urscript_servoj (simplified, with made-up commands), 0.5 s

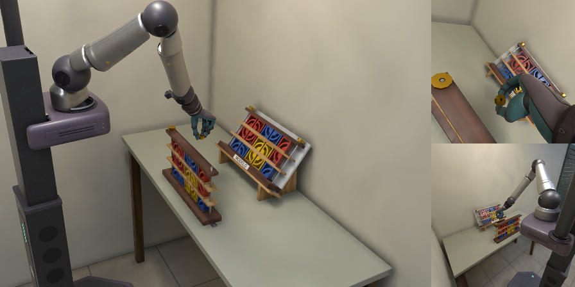R joints 48 57 39 115 20 -15 -69, 517 -42 218, 1 0 -100, 96 28 1, 21, tips 15 29 123, 24 65 125, 7 65 125, -10 43 56, -22 42 51. Torso joints 889. Base. Camera -317 -1326 960, 51 73 -45, 83 -56 4
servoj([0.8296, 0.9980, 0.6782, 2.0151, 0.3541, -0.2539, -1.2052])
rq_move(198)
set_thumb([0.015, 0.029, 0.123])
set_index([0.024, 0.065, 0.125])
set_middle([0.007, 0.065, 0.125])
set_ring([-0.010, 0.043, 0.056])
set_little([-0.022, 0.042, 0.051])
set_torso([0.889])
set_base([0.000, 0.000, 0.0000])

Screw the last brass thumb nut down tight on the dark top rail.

servoj([1.2788, 0.9286, 0.7902, 1.9272, 0.0834, 0.3105, -1.4475])
rq_move(238)
set_thumb([0.016, 0.048, 0.117])
set_index([0.022, 0.056, 0.123])
set_middle([0.006, 0.055, 0.121])
set_ring([-0.010, 0.044, 0.056])
set_little([-0.021, 0.041, 0.052])
set_base([0.000, 0.000, -0.0001])
